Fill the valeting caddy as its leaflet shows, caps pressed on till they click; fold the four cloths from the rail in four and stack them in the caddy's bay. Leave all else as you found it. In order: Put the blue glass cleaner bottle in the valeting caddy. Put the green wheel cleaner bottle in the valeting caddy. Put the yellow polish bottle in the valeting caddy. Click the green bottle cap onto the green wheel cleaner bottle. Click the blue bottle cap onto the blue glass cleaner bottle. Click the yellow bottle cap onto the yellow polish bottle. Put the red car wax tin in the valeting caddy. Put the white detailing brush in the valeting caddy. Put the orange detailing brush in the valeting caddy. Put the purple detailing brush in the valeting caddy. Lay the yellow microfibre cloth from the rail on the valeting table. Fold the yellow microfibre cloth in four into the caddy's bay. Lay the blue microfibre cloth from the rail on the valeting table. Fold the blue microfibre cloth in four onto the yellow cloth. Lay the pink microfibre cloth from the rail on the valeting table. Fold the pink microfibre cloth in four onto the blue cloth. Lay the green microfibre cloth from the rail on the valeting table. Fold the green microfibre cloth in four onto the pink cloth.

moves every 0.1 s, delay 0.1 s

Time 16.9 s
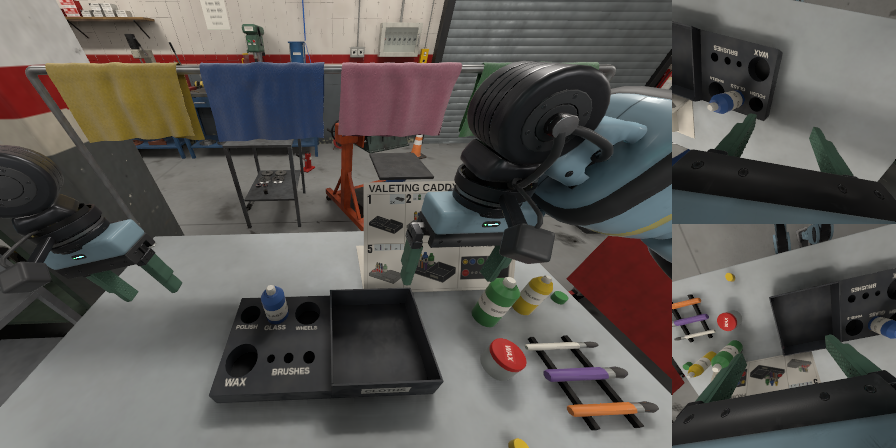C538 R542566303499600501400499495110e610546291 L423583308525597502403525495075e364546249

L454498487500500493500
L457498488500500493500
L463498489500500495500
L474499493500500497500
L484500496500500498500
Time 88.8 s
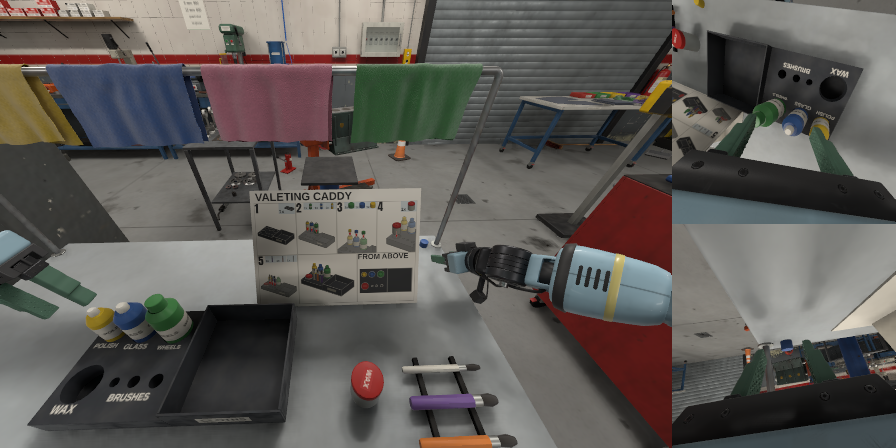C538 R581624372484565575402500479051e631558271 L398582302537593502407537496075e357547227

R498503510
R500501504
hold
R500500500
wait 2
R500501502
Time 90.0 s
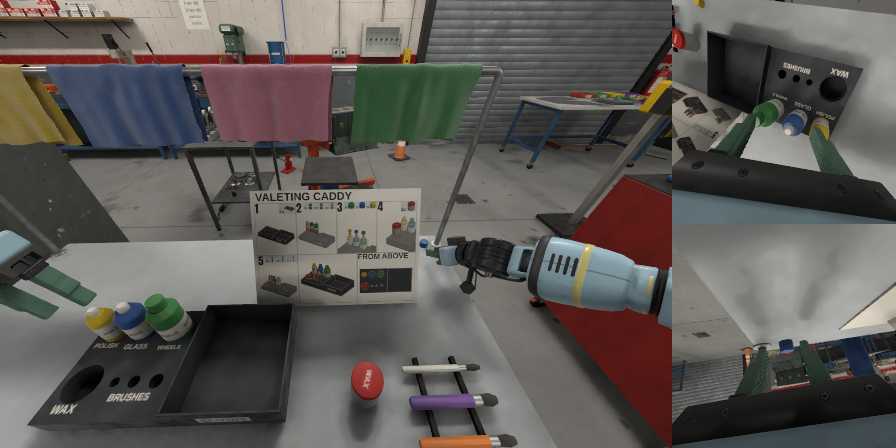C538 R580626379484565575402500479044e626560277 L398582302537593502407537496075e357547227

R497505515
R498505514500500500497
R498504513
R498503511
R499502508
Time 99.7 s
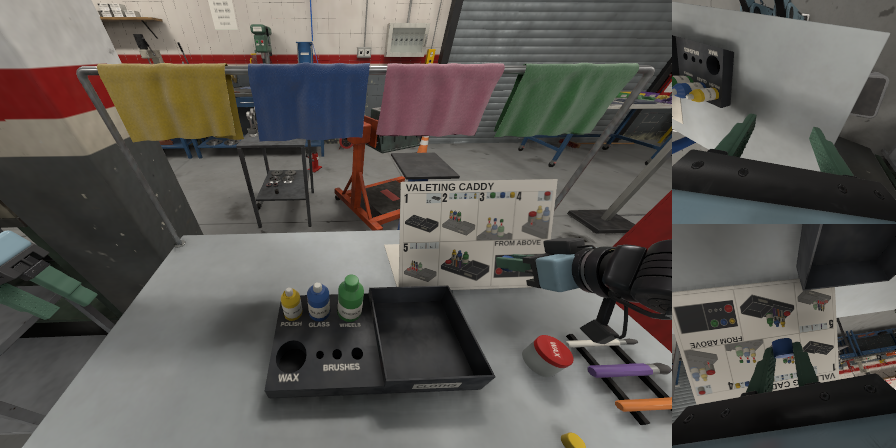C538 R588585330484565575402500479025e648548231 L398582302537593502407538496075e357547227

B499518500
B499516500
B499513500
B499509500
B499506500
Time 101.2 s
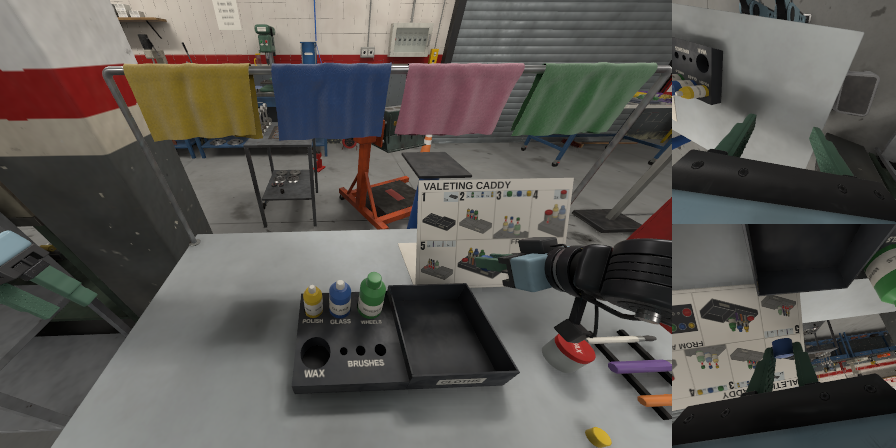C538 R575585330481565574403500474025e646548241 L398582302537593502407537496075e357547227

R453498499500495500500e482496543
R453498500500495500500e479495544
R454498500500496501500e476496543
R454498499500496501500e474497541
R455497499501496500500
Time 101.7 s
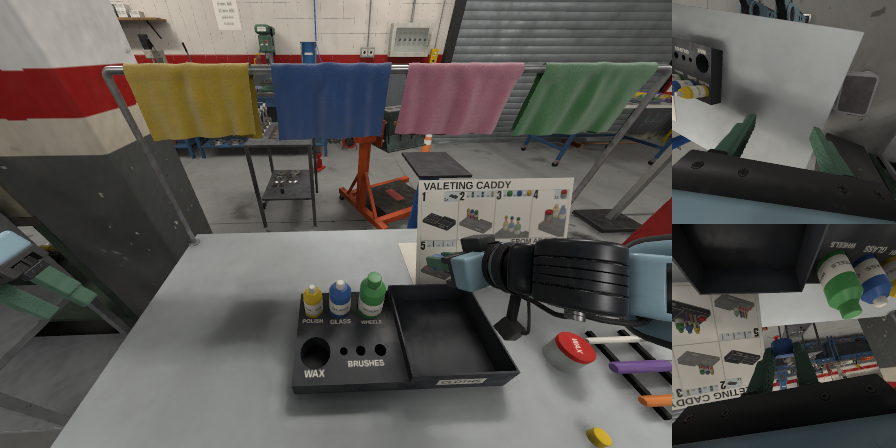C538 R550583329475565572406500467025e636546264 L398582302537593502407537496075e357547227

R456499499500496500500
R456501500500497500500
R457501500
R458501500e462498532
R459502499e460497529
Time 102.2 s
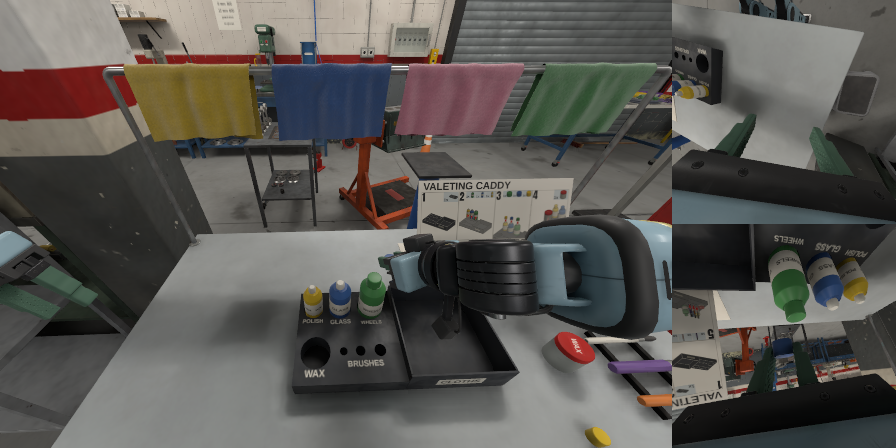C538 R526583329471564571408500462025e619546285 L398582302537593502407537496075e357547227

R461503500
R465504500
R470504500
R480510499
R489516500
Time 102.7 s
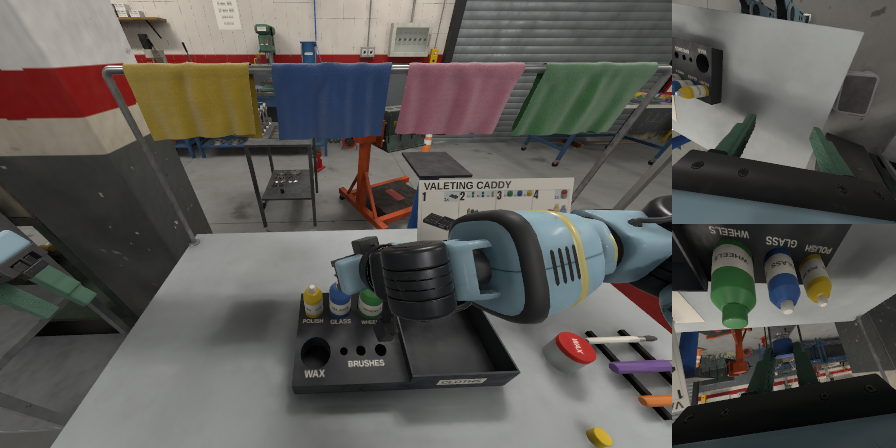C538 R506585329471564571408500462026e599546297 L398582302537593502407537496075e357547227

R496518500
R499515500
R500511499
R501506500
R501503500
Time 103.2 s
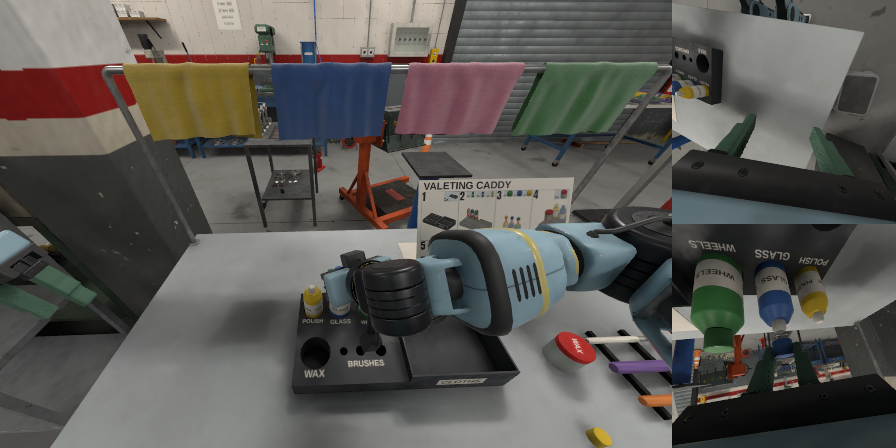C538 R503592329471564571408500462026e595551299 L398582302537593502407537496075e357547227

hold
hold
hold
R500500499
R500501498
R500503497
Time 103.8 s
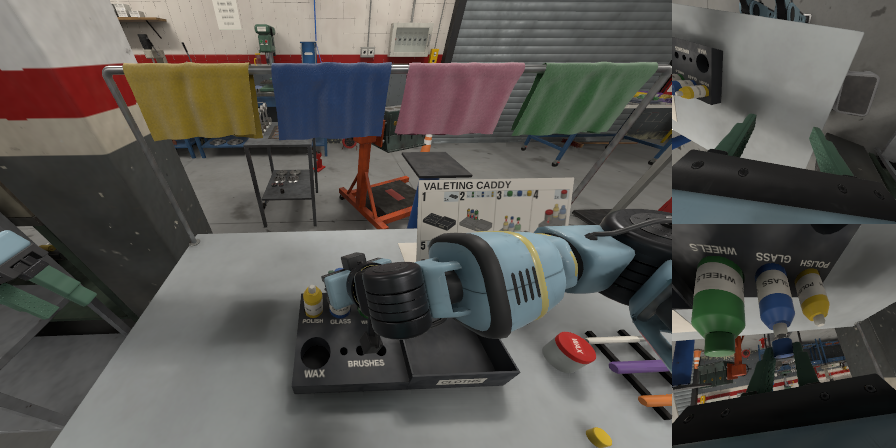C538 R503593329471564571408500462026e596551298 L398582302537593502407537496075e357547227

R500504497
R500505498
R500505499
R500505500
R500504500
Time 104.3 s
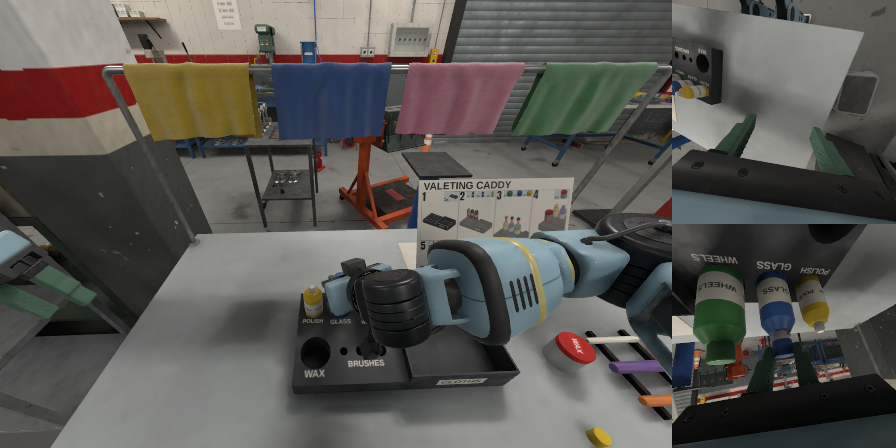C538 R503596328471564571408500462026e595553298 L398582302537593502407537496075e357547227

hold
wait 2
R500501500
R500503500
R500504500
R500504500
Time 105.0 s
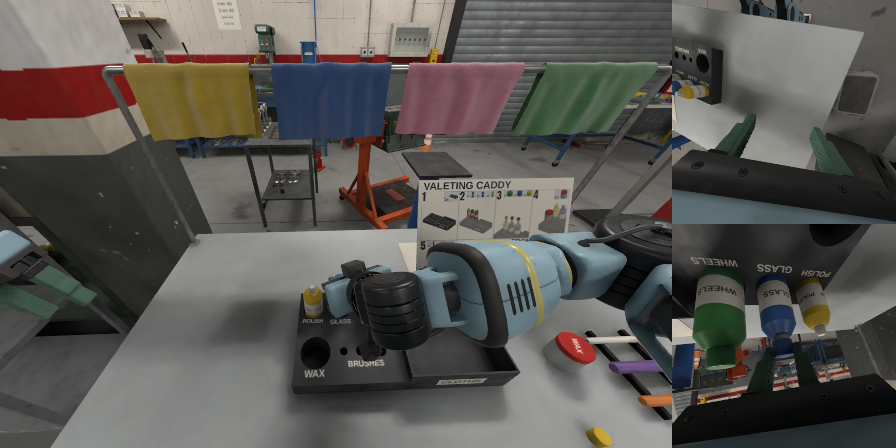C538 R503597328471564571408500462026e595554298 L398582302537593502407537496075e357547227

R500504500
R500504501
R500504501
R500506501
hold
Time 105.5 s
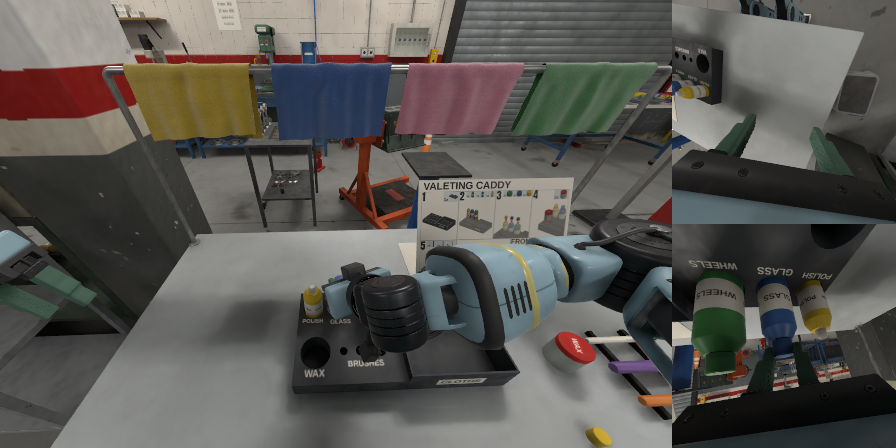C538 R503598328471564571408500462026e595555299 L398582302537593502407537496075e357547227

R500506501
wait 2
R500507501
R500509501
R500510501
R500511501
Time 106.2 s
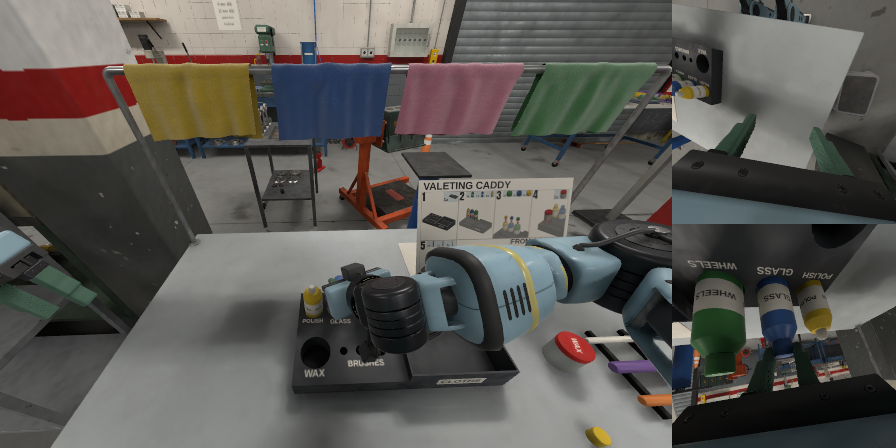C538 R503598328470563572408500462026e595555299 L398582302537593502407537496075e357547227

R500513501
R500514501
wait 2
R500512501
R500510501
R500507501
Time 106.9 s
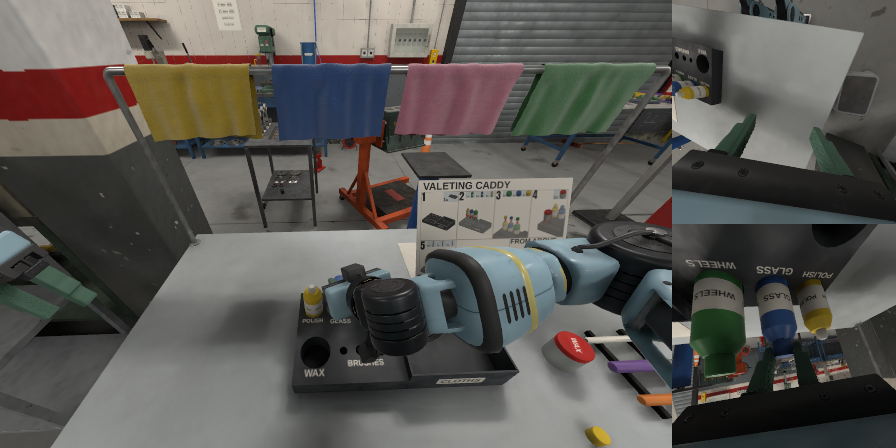C538 R503598329470562572408500462026e595556299 L398582302537593502407537496075e357547227

R500504500
R500501499
R500497499
R500495499
R500494500
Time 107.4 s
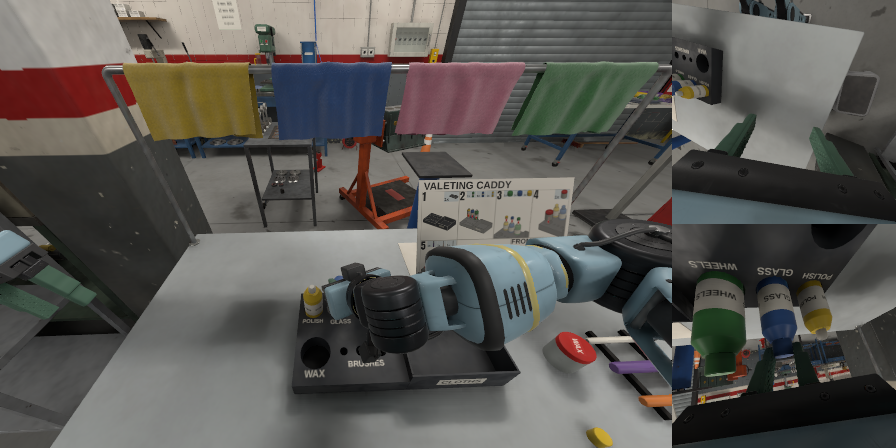C538 R503598328471564571408500462026e595555298 L398582302537593502407537496075e357547227

hold
hold
hold
R500501500
R500503499
R500505499
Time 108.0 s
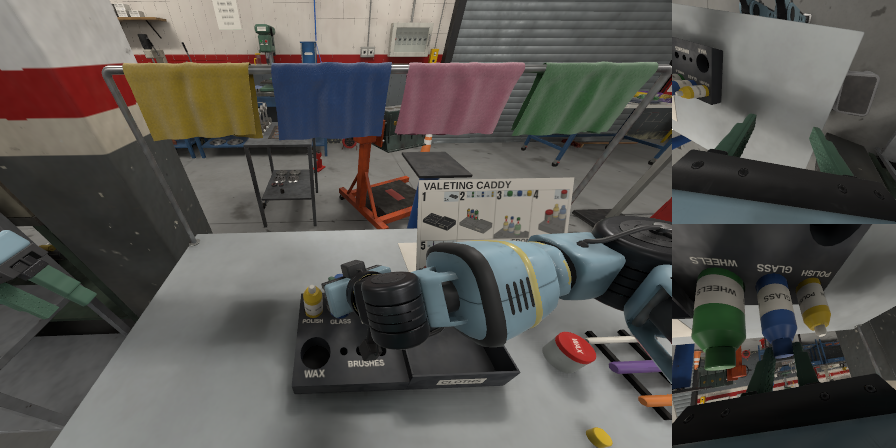C538 R503597328471564571408500462026e595554298 L398582302537593502407537496075e357547227

R500504500
R500502500
hold
hold
R500501500500500500515
hold
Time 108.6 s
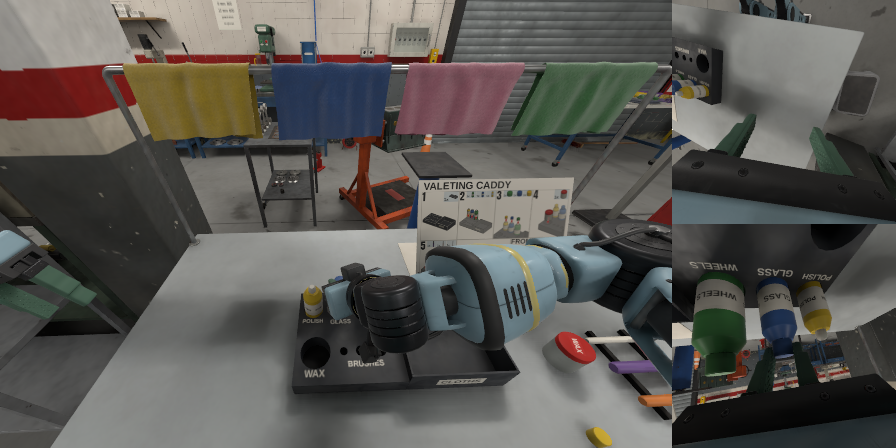C538 R503598328471564571408500462026e595555298 L398582302537593502407537496075e357547227

hold
hold
R500500500500500500504
R500499500
hold
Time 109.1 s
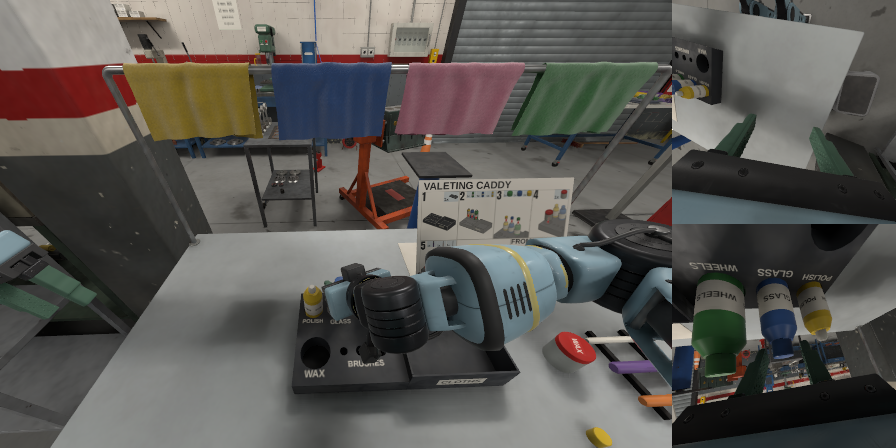C538 R503599328471564571408500462045e595555298 L398582302537593502407537496075e357547227

hold
hold
R500497500
R501493499
R501487498
R502482498
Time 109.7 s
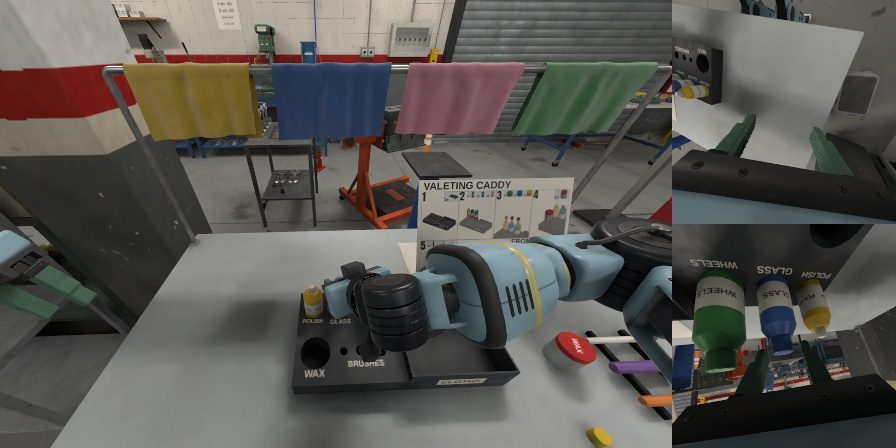C538 R503597327471564571408500462045e596554298 L398582302537593502407537496075e357547227

R503478497
R507477497499501500500
R518485497496505500500
R529494498493510500500e517489492
R537500498491513500500
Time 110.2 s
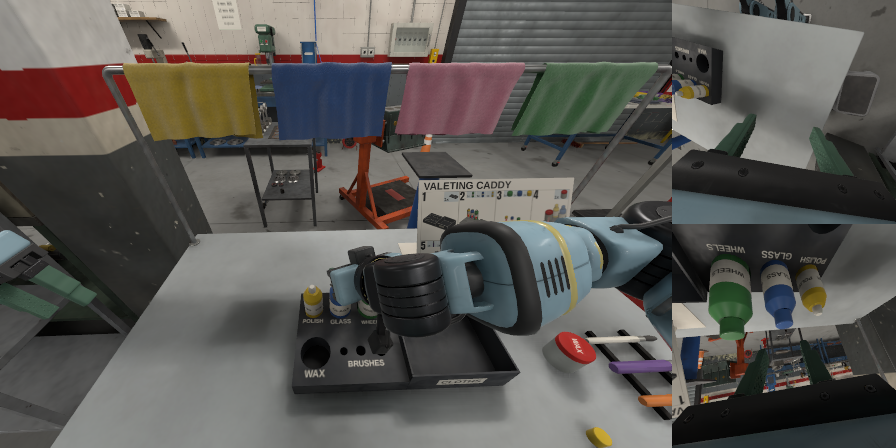C538 R507587326473566570406499465045e599548297 L398582302537593502407538496075e357547227

R540502498490515500500
R541503497490515500500
R541502497490514499500
R541502498490514499500
R540503498490514500500
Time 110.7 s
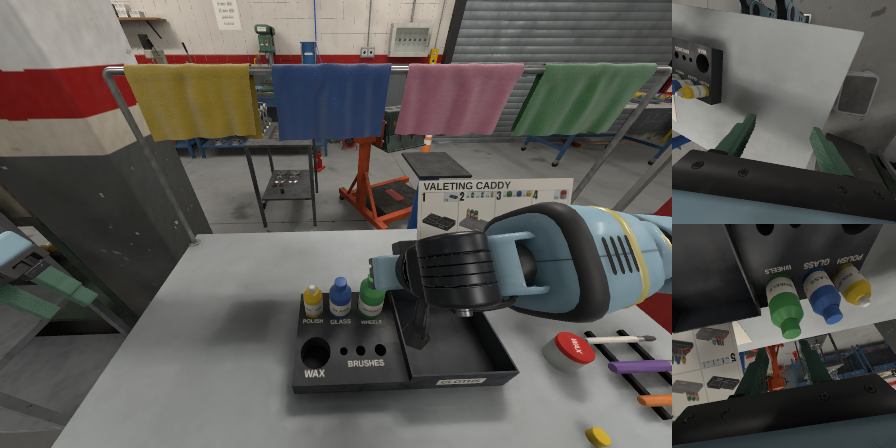C538 R528588325490578562401495490045e611546290 L398582302537593502407537496075e357547227

R540503497490514500500
R540502497490514500500
R540502497490514499500
R540502496490515499500
R540502495490515500500e518497481
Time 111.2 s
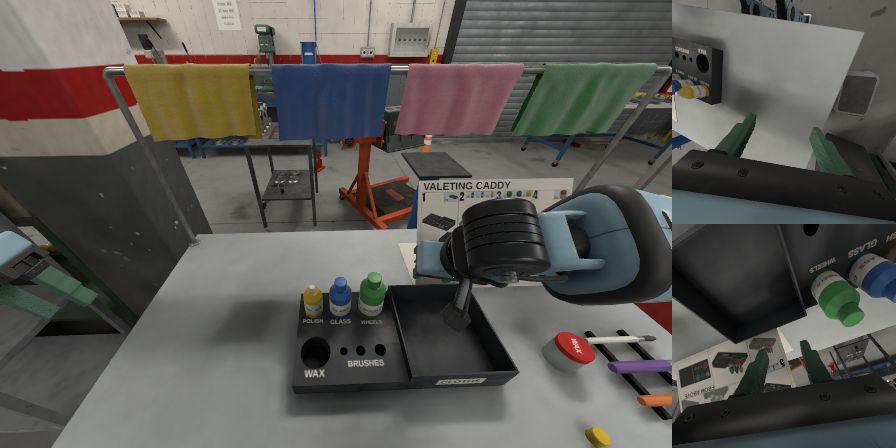C538 R550589323504588547402496517045e623545281 L398582302537593502407538496075e357547227

R539503492490514500500e519496479
R540505488491514501500
R539507484492514503500
R539510479493514504500
R539509476494514505500
